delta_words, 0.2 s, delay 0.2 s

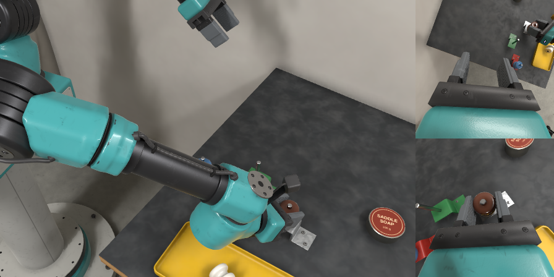R 171 706 459, 74 51 43, 50 0 -86, 39. L 45 501 781, 66 71 -26, -38 0 -93, 56. Camera 773, 1 73 68, 100 -2 0

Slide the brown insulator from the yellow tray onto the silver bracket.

R down 13 away 1 close 39 L right 0
